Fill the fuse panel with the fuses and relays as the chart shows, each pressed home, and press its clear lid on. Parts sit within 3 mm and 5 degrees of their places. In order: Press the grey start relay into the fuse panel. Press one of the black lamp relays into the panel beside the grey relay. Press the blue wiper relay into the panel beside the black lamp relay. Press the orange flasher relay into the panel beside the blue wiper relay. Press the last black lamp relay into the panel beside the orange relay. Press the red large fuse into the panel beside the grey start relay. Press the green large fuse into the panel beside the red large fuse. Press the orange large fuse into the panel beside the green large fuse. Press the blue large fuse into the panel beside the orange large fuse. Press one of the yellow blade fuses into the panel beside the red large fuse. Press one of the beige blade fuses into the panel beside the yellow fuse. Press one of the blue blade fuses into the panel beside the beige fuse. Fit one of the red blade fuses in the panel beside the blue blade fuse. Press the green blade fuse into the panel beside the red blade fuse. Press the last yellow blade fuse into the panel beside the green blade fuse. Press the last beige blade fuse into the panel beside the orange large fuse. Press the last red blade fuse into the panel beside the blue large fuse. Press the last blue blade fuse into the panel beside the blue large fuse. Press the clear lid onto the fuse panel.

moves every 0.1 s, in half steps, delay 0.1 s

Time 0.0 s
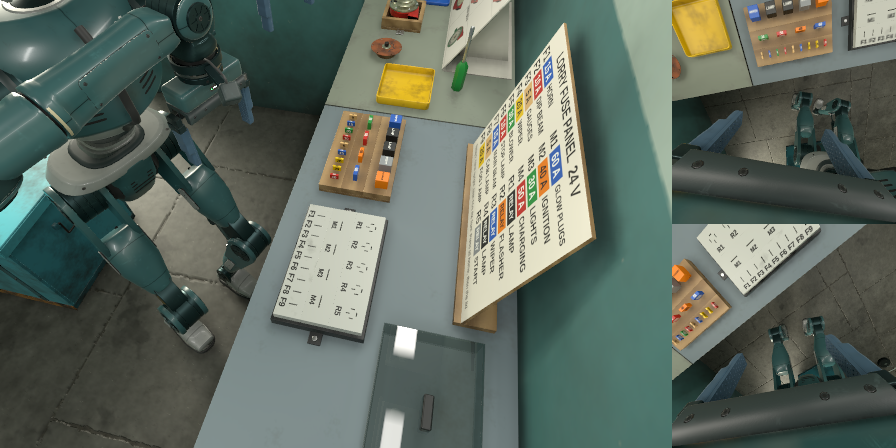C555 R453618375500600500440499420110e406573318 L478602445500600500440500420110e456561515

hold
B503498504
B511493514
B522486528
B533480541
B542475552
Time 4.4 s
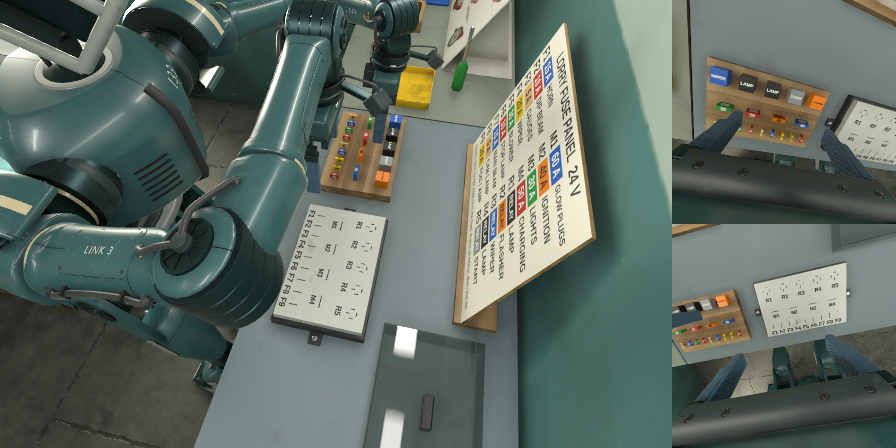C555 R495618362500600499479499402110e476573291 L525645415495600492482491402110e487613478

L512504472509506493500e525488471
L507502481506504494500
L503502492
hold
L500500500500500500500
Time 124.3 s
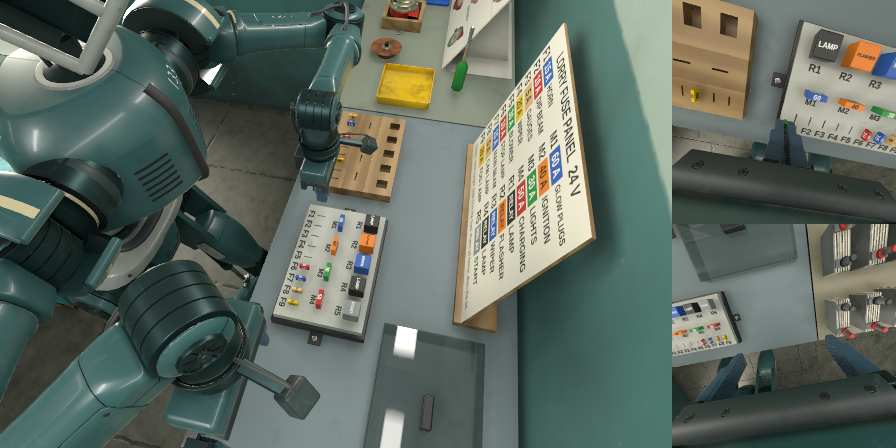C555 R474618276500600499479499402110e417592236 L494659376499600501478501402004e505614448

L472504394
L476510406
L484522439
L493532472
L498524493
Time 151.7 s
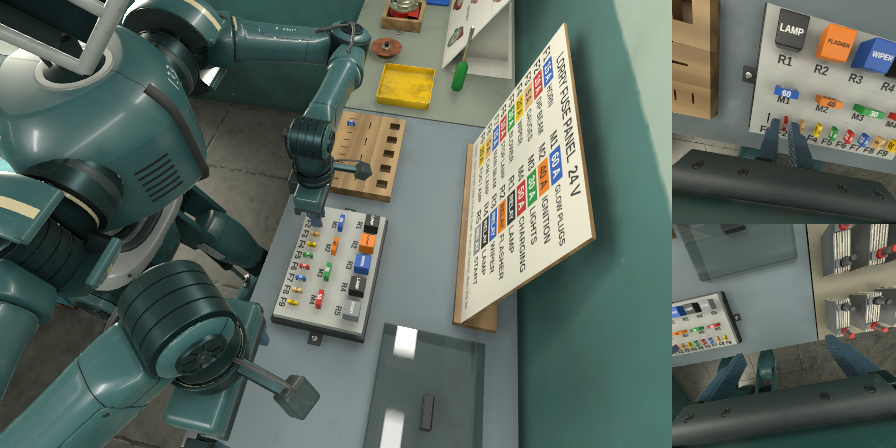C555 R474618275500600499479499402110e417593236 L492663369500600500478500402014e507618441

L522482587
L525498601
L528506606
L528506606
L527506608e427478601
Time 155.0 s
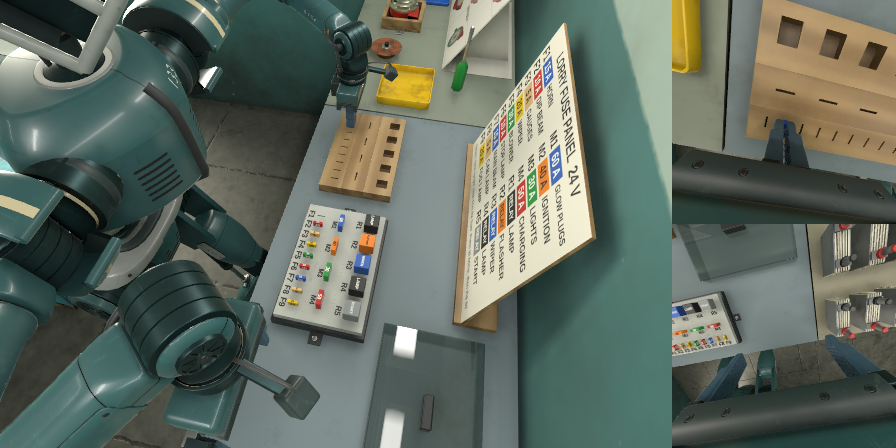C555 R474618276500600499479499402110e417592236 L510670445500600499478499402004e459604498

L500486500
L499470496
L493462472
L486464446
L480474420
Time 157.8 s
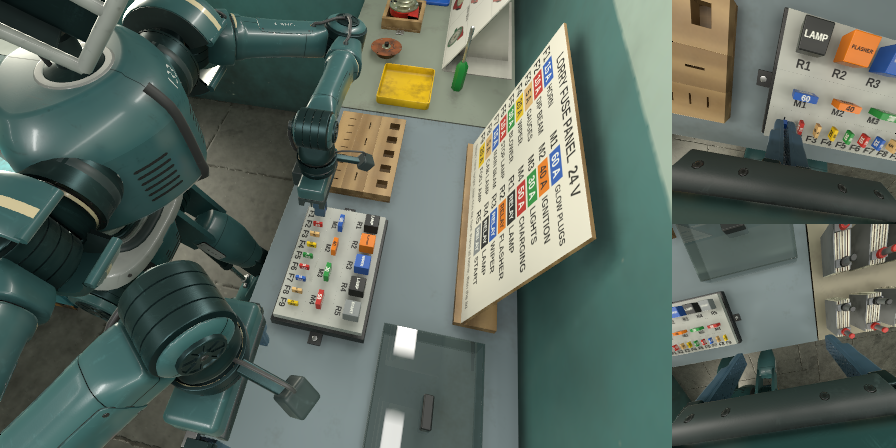C555 R474618276500600499479499402110e417592236 L493665374499600500478500402004e505617447

L499512502
L500516500
L500522500
L500530500
L500534500
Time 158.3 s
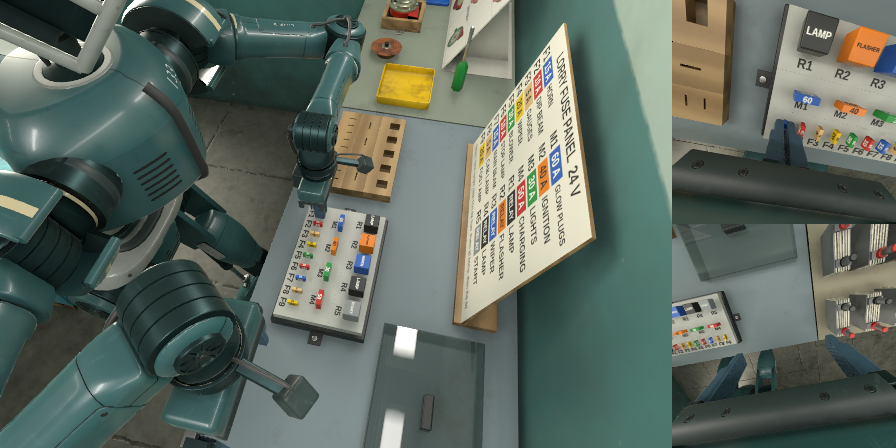C555 R473618276500600499479499402110e417592236 L493667374500600500478500402004e505619447

L500532500
hold
hold
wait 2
L500514500
L500502500502500501510
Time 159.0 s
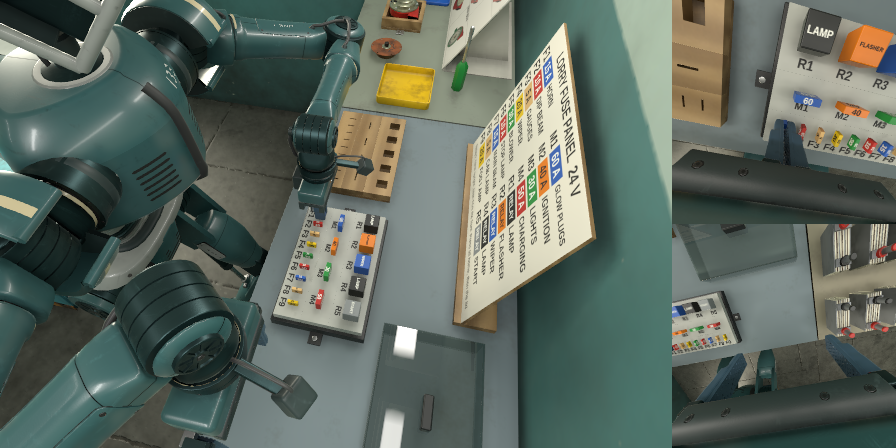C555 R473618276500600499479499402110e417592236 L493668374500600500478500402004e504619447

L500500500
L500498500
hold
R502500501500502500500 L500496500
R508504501500514500500 L500484500
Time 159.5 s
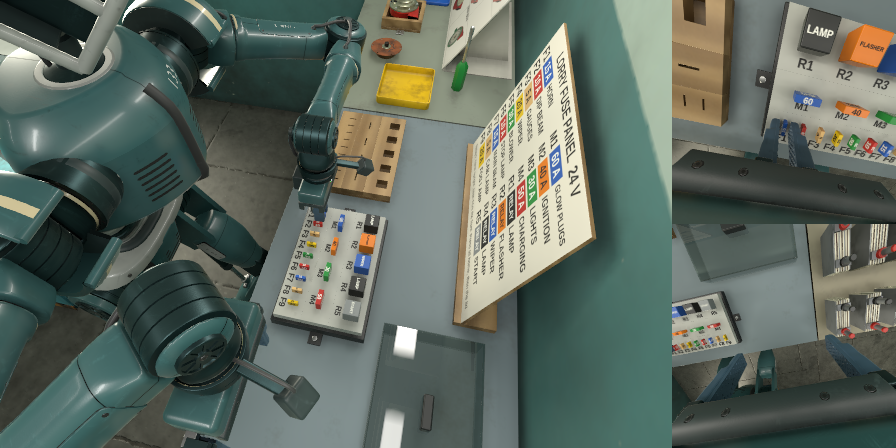C555 R474618276500600499479499402110e417592236 L493667374499600501478501402014e505619447

R515508501500528500500 L502466501
R525512501500534500500 L504442506
R537516503500536500460 L507428517
R550522503500536500460e535490508 L519434547
R558526504500534500460 L532448575
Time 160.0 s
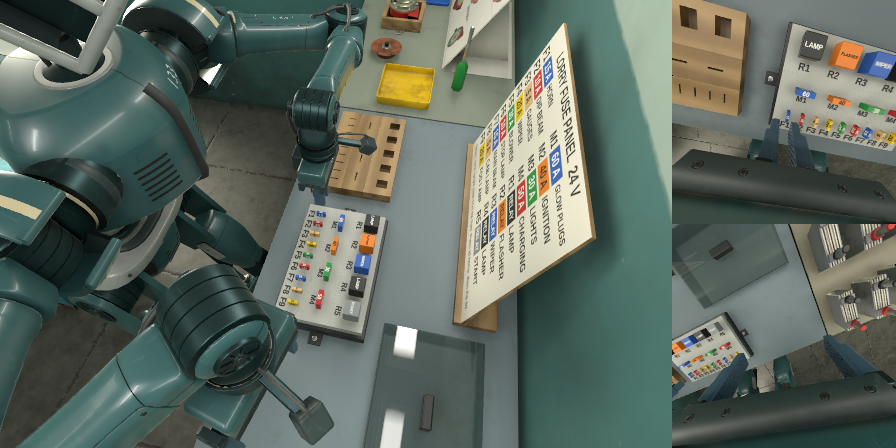C555 R480621276500600499454499411101e421592237 L494654377500600500478500403014e505613448

R562526505500534500460 L538458590
R562528505500534500462 L540460595
R564528504501536498500 L540462595
R564528504501536498500 L540464595503498499500
R564528504500534500500 L539466593
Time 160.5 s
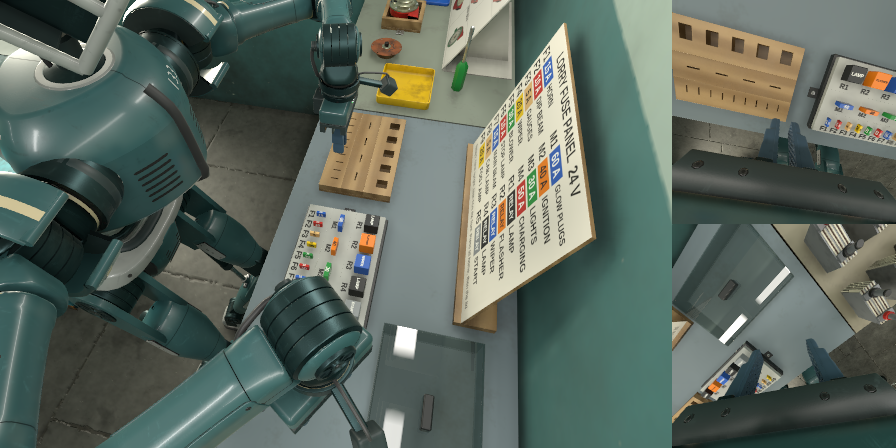C555 R497628277500600500428500431056e433591240 L503643401500600500478500402014e495607471

R564528504500534500500 L535468585502500501500e447476559
R564526504501534498500 L527474565e460482541
R563528503501534498500 L519482543
R563528503500534500500 L510492520
R564528504500534500500
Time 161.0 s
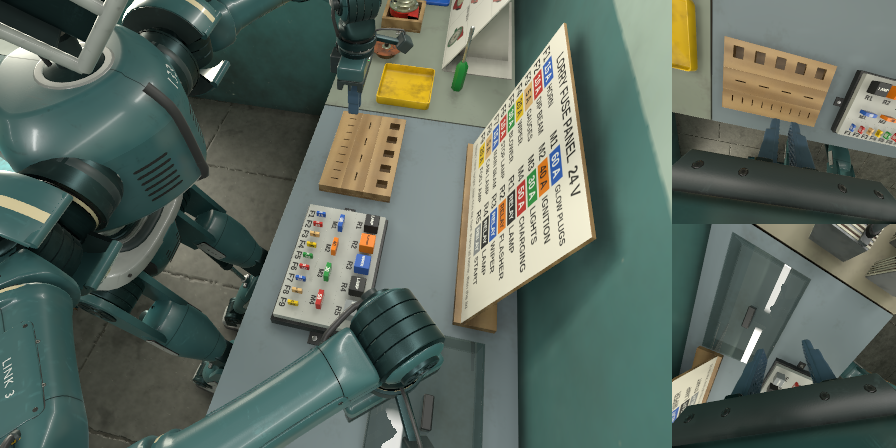C555 R514635278499600500410500457049e446592246 L510636419500600500478500402014e483602484

R564528504498536499500
R564528504499536497500
R558530504501534498500
R550534503500534500500
R537536503500534500500
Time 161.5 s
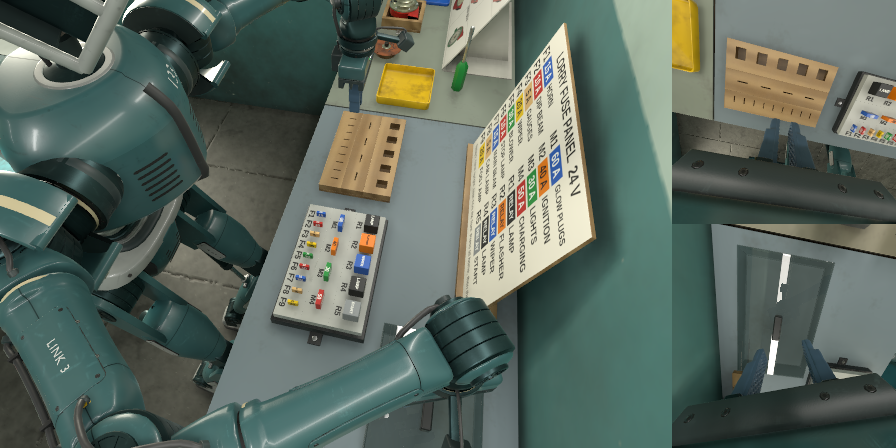C555 R530643280499600500401499488049e459595255 L510636419500600500478500402014e483602484

R525538503501534498500
R513536498499534497500
R506532500498532499500
R502526501500520500500
R500520500
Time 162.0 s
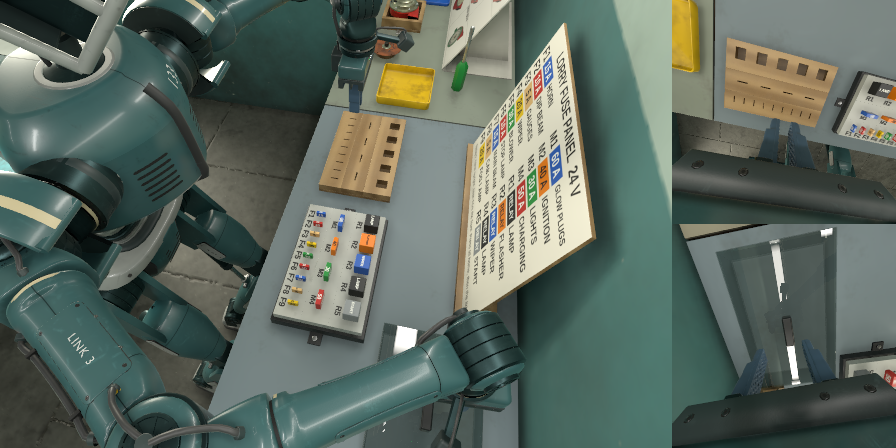C555 R535652280500600500402500518049e463598259 L510636419500600500478500402014e483602484

R499512497
hold
R500500500
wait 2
R493510495500502500500
R488522491500504500500
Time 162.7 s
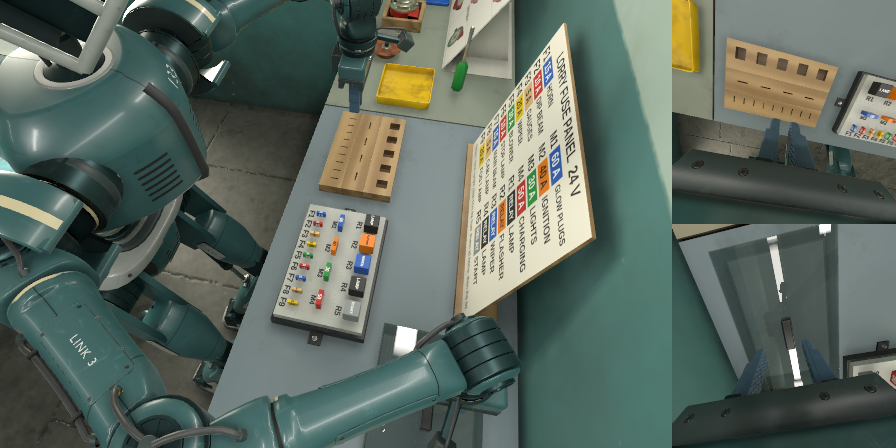C555 R535654280500600500402500519049e463600259 L510636419500600500478500402014e483602484

R485534488501506498500
R488538491
R491534495500502500500
R498526499
R500516500 L499500502
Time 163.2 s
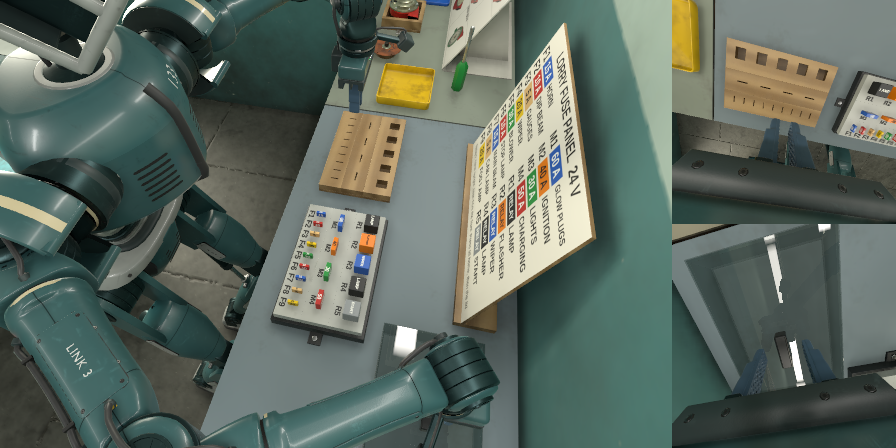C555 R532663278501600500403500522049e460603256 L510636419500600500478500402014e483602484

hold
hold
R500500500500500500460
R500500500500500500460
R500500500500500500460
R500500500500500500460
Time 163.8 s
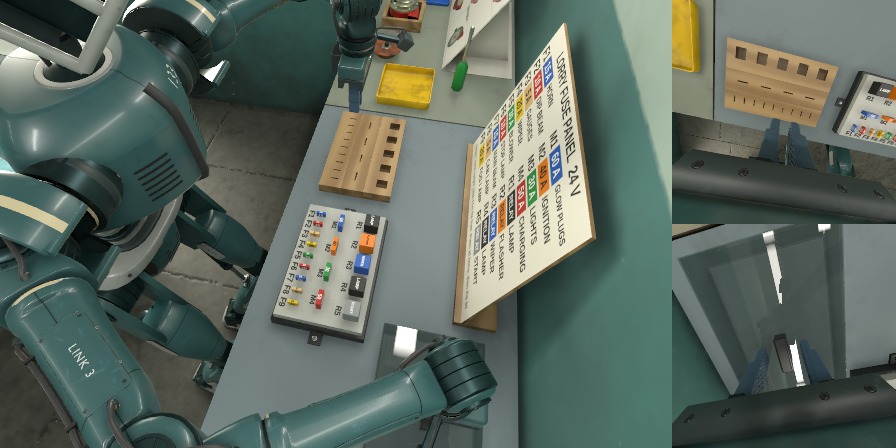C555 R532664278500600500403500522040e460604256 L510636419500600500478500402014e482602484

hold
hold
hold
hold
R500498500
R500484500
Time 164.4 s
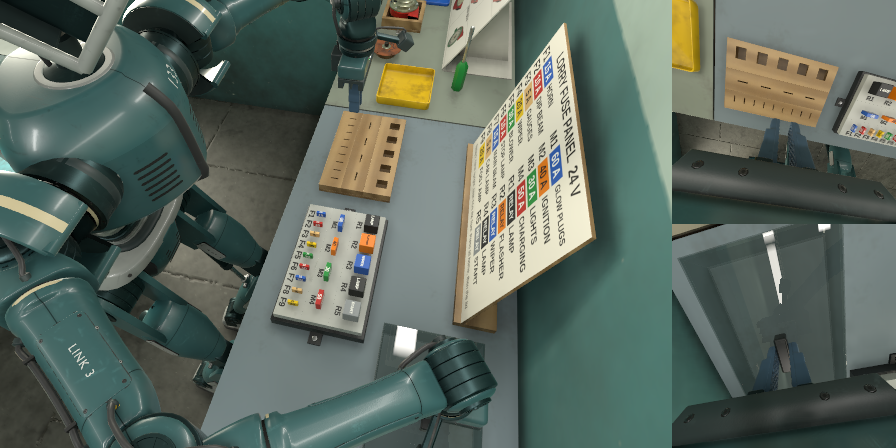C555 R532664278500600500403500523015e460604256 L510636419500600500478500402014e482602484

R500466500
R499448502
R493438502
R472440507e480468484
R447450513e462472469 Le501500503
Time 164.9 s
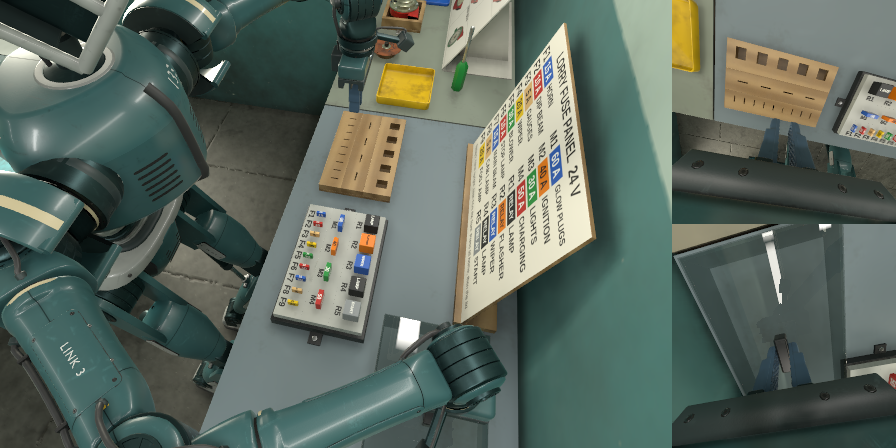C555 R531653278501600500403501523015e460600255 L510636419500600500478500402014e482602484

R424462517
R413472524
R411482534
R419482547
R432486565
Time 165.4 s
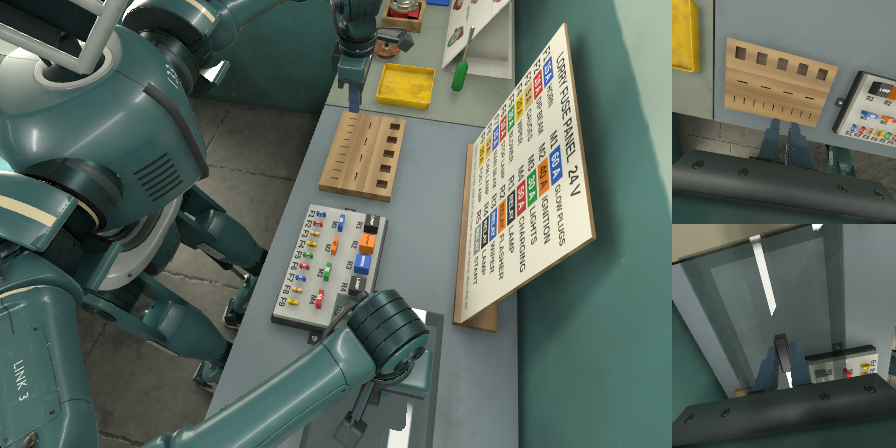C555 R511645285501600500403501523015e447596246 L510636419500600500478500402014e482602484

R448490579 L500500500
R471494592
R486496597e550486533
R494498600
R496498599
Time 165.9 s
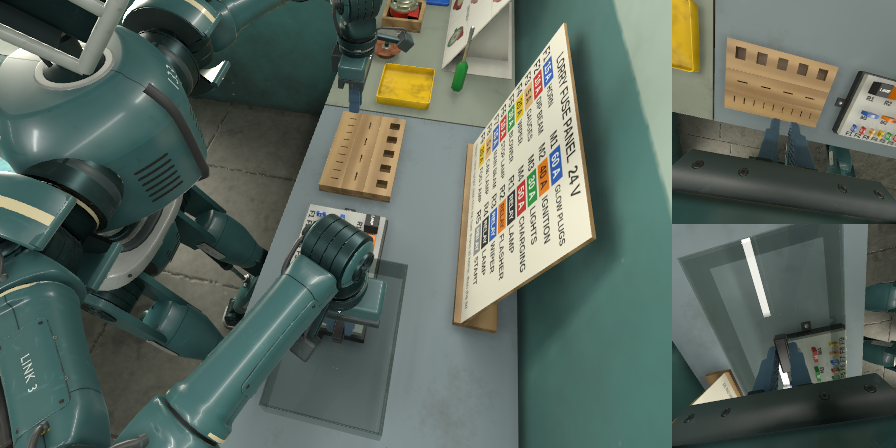C555 R501644307501600500403501523015e450594249 L510636419500600500478500402014e483602484

R498498599
R498498599502498501500
R498498599
R499500597
R499502591500500500500
